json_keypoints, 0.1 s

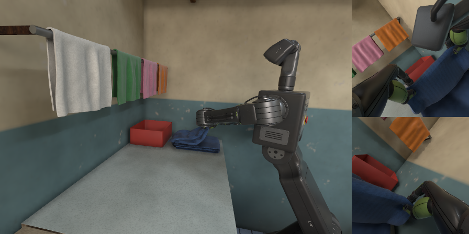R 570 -284 170, 60 10 -79, 78 14 61, 2, tips 21 35 125, 22 54 127, 9 51 127, -12 48 122, -27 49 109. L 476 -115 170, 60 11 -79, -78 -14 -61, 3, tips 14 -34 124, 20 -51 126, 9 -52 127, -13 -47 121, -28 -49 109. Base. Camera -111 936 487, 62 -75 -21, -76 -64 4
{"right": {"points": [497.8, -296.4, 265.2, 561.5, -285.7, 163.5, 578.8, -282.6, 177.1], "thumb": [21.4, 35.2, 124.7], "index": [21.8, 53.6, 126.6], "middle": [8.7, 51.4, 126.7], "ring": [-12.5, 47.9, 122.2], "little": [-27.2, 49.0, 109.3]}, "left": {"points": [404.7, -128.0, 265.2, 467.6, -116.3, 163.1, 485.4, -113.2, 176.9], "thumb": [14.0, -33.8, 124.3], "index": [20.2, -51.4, 125.8], "middle": [8.6, -51.5, 126.9], "ring": [-12.6, -46.5, 121.1], "little": [-27.9, -49.2, 109.3]}, "base": [0.0, 0.0, 0.000]}

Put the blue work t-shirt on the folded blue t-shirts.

{"right": {"points": [485.9, -304.4, 251.8, 548.7, -293.7, 149.7, 564.5, -290.7, 161.6], "thumb": [20.1, 73.7, 105.0], "index": [18.1, 28.2, 114.2], "middle": [4.7, 39.5, 119.6], "ring": [-12.9, 46.6, 121.1], "little": [-27.1, 49.0, 109.3]}, "left": {"points": [392.4, -135.2, 253.1, 454.6, -123.4, 150.7, 470.4, -120.4, 162.6], "thumb": [20.1, -71.0, 105.4], "index": [19.3, -29.7, 115.1], "middle": [5.2, -38.5, 119.9], "ring": [-11.8, -43.3, 119.4], "little": [-27.8, -49.1, 109.3]}}
